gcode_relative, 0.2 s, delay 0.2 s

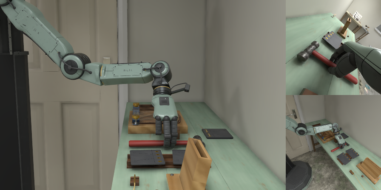R 682 333 841, -1 0 -100, 81 -59 0, 17, tips 19 37 148, 30 73 149, 8 74 149, -14 51 68. Base. Camera 1588 -480 1210, -78 60 -16, 61 79 0

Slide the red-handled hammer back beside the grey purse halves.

G91 G1 X0.0 Y0.0 Z0.0 A0.0 B0.0 C0.0 S26.8
M100 (thumb) -0.1 -4.9 0.4
M100 (index) 0.0 4.2 0.1
M100 (middle) 0.0 4.3 0.2
